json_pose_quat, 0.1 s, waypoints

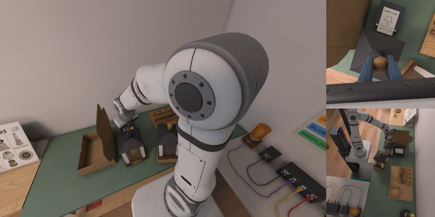R 440 151 305, 29 11 -95, 38 -92 1, 27. Base. Camera 0 118 799, 68 -29 -67, -39 -92 0
{"arm": {"position": [0.440, 0.151, 0.305], "rotation": [0.024, -0.968, -0.194, -0.157], "gripper": 0.027}, "base": [0.000, 0.000, 0.000]}

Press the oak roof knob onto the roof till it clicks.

{"arm": {"position": [0.435, 0.164, 0.289], "rotation": [0.031, -0.967, -0.202, -0.155], "gripper": 0.000}, "base": [0.001, 0.000, 0.000]}
